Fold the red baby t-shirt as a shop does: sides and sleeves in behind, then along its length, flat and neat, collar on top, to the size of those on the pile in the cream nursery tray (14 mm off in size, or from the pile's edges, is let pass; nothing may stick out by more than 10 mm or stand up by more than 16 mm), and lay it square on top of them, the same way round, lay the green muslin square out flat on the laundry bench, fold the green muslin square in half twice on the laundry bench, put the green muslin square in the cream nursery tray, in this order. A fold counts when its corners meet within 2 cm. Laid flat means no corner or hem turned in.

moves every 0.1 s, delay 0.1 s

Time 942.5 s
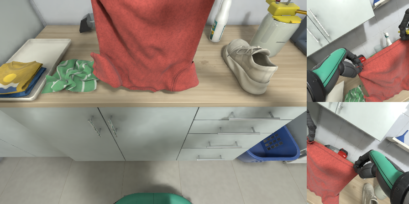C552 R527513335474587542487454588000t516547622i524553625m506553624r490543556l478542551e616522271 L474513335526587542488546412000t516460624i523448625m508447625r490457556l478458551e400546288 E500546

R499501488496501499500 L500501487496500502500e496488499
R499506490496501499500 L500507490495499502500e492489496
R500513492495501499500 L500513492495498501500e490491493
R500519493495502499500 L500518493495498501500e488494491
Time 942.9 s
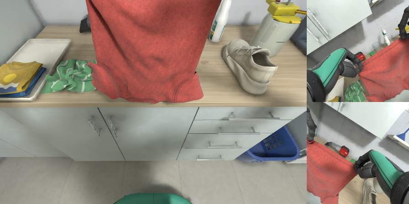C552 R527514329476590537487459591000t516547622i524553625m506553624r490543556l478542551e616521270 L474515328524590537488540409000t516460624i523448625m508447625r490457556l478458551e399541288 E500546

R500522494495502499500 L501522494495499501500e491500492
R500523496495501498500 L500523497495499501500e495505494
R500522499495501498500 L500522499495499501500
R500520504497501500500 L500520504
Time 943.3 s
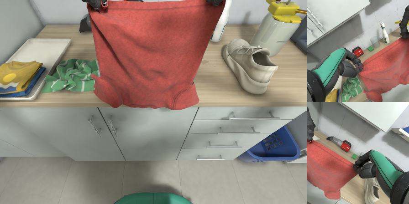C552 R527524326479593531489467594000t516547622i524553625m506553624r490543556l478542551e617523270 L474524326522593531490534406000t516460624i523448625m508447625r490457556l478458551e395541284 E500546

R500518510 L500518510499500500500
R500516517 L500516517500500499500
R500515523500499501500 L500515523
R500516527 L500516527500500499500
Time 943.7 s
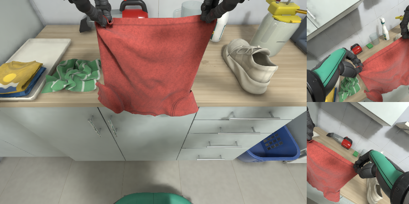C552 R527532330479594528490469595000t516547622i524553625m506553624r490543556l478542551e617526270 L474532330521593529490531405000t516460624i523448625m508447625r490457556l478458551e393545282 E500546

R500516528500500501500 L500516528
R500517527500500501500 L499516528500500499500e504514499
R500517526 L499516526500501498500
R500517524500500501500 L500517524499500499500
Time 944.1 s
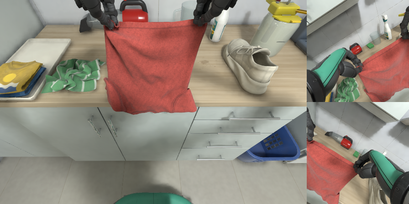C552 R527539342477593527489470595000t516547622i524553625m506553624r490543556l478542551e615530273 L474539342522593528491531405000t516460624i523448625m508447625r490457556l478458551e394550281 E500546

R500517522499500501500 L500518522499500500500
R500518521498500500500e496504506 L500517521499500500500
R500518520 L500518520498500500500
R500517520499500500500 L500518520
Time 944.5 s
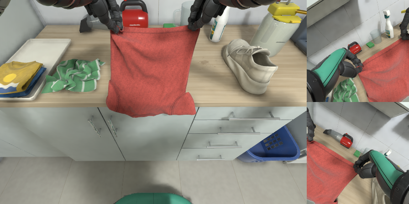C552 R527547352476594525489472595000t516547622i524553625m506553624r490543556l478542551e613533276 L474547352523594526490529405000t516460624i523448625m508447625r490457556l478458551e396554281 E500546

R500518519498500500500 L500518520499500500500
R501518519498501500500 L500517519498499500500
R500517518 L501517518498499500500
R500516518499500500500 L500517517499500500500
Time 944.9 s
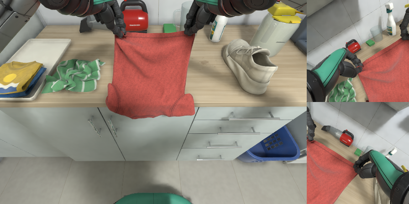C552 R527555361477595522489475596000t516547622i524553625m506553624r490543556l478542551e610536279 L474555361523595523490526404000t516460624i523448625m508447625r490457556l478458551e399557283 E500546

R500516517 L500516516499500500500
R500516516499500500500 L500515516499500500500
R500515514498500500500 L500515515499500500500
R500515514 L500514514499500500500
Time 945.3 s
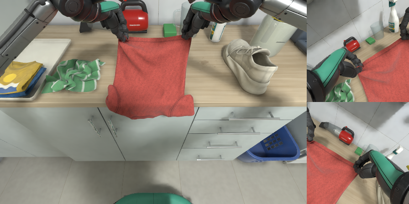C552 R527563369477595520489477597000t516547622i524553625m506553624r490543556l478542551e607539282 L474563368523595520490523403000t516460624i523448625m508447625r490457556l478458551e402559284 E500546

R500514513499500500500 L500513513499500500500
R500512512 L500512512499500500500
R500510510e495500505 L500511511
R500506506 L500506506
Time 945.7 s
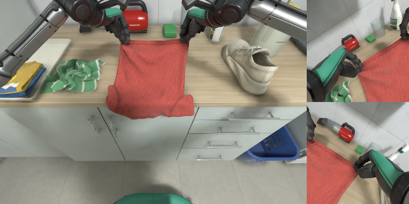C552 R527569375477596518489479597000t516547622i524553625m506553624r490543556l478542551e604541285 L474569374523596518490521403000t516460624i523448625m508447625r490457556l478458551e404560285 E500546

R500501502500500500500 L500502502
hold
hold
L500499499
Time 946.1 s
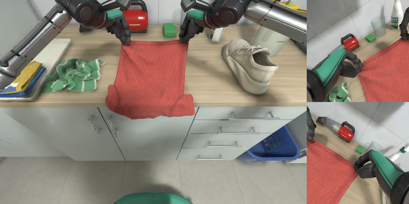C552 R527570376477596518489479597000t516547622i524553625m506553624r490543556l478542551e603540286 L474570376523596518490521403000t516460624i523448625m508447625r490457556l478458551e405561286 E500546

hold
hold
L499499499
hold
hold
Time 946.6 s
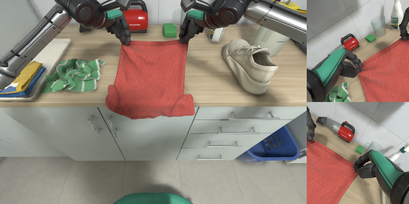C552 R527570376477596518489479597000t516547622i524553625m506553624r490543556l478542551e603540286 L474570376523596518490521403000t516460624i523448625m508447625r490457556l478458551e405561285 E500546

L500500500
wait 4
R500505502499500500500 L500505502499500500500
R500511504498500500500 L500511505498500501500
R500516506497500500500 L500516507497500501500
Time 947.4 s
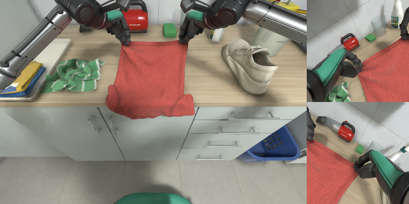C552 R527572377477596517489480597000t516547622i524553625m506553624r490543556l478542551e603540286 L474572377523596517490520403000t516460624i523448625m508447625r490457556l478458551e405561286 E500546

R500519508497501499500 L500518508497500500500
R500520509497501499500 L500520508497500500500
R499520508497500500500 L499520508497500500500
R499519508498500500500 L500519508497500500500e505500502
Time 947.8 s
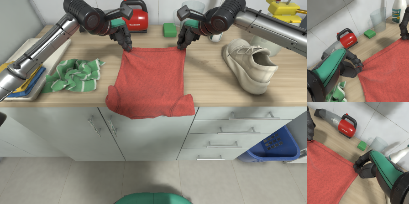C552 R527580380478597512489485598000t516547622i524553625m506553624r490543556l478542551e600543288 L474580380522597513490515402000t516460624i523448625m508447625r490457556l478458551e408563286 E500546

R500519508498500500500 L500519508497499501500
R500516507498500499500 L500516507
R500514505498500499500 L500513504498500500500
R500507502499500500500 L499507502
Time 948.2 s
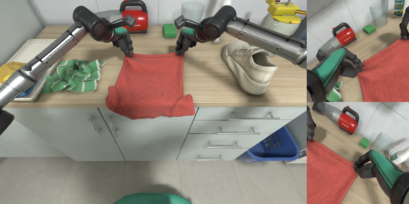C552 R526588383478597509489489599000t516547622i524553625m506553624r490543556l478542551e596546290 L473588383522597509490511401000t516460624i523448625m508447625r490457556l478458551e410564288 E500546

R500502500
hold
hold
hold
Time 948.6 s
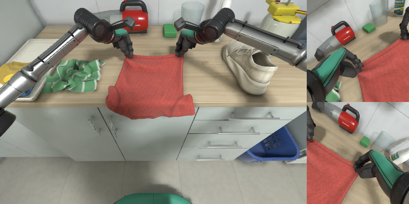C552 R526590384478597508489489599000t516547622i524553625m506553624r490543556l478542551e595546290 L473590383522597508490510401000t516460624i523448625m508447625r490457556l478458551e411564288 E500546

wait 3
B502500500
B508500500
B515500500
L500502503 B522500499
